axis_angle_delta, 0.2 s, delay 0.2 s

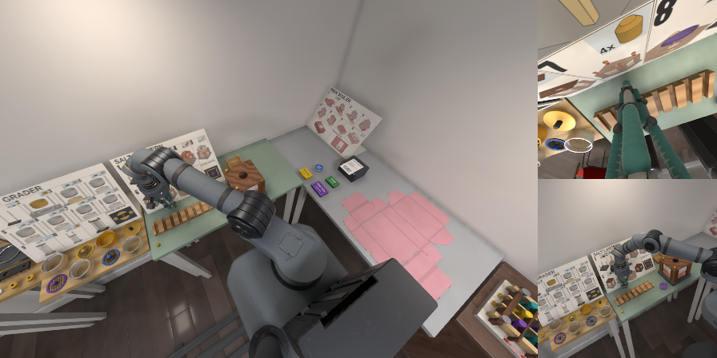R 622 326 33, 1 0 -100, 32 -95 0, 14. Base. Camera 3 131 839, 50 -31 -81, -52 -85 0

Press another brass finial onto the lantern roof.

position: -0.7 -7.1 5.6; rotation: 0.09 0.99 -0.14 0.2; gripper: 0.8
